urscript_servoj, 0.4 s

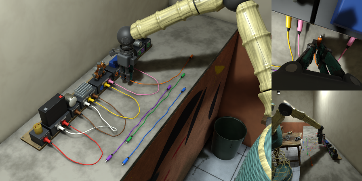R joints 141 37 17 93 -47 -59 28, 781 -426 1070, 1 0 -100, -18 -98 0, 10. Torso joints 669. Base. Camera 286 649 2053, 28 -68 -67, -92 -39 0
servoj([2.4588, 0.6519, 0.2932, 1.6242, -0.8260, -1.0351, 0.4884])
rq_move(232)
set_torso([0.669])
set_base([0.000, 0.000, 0.0000])

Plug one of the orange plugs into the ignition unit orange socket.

servoj([2.4352, 0.6428, 0.3042, 1.5845, -0.8134, -1.0457, 0.4692])
rq_move(255)
set_base([0.000, 0.000, 0.0001])
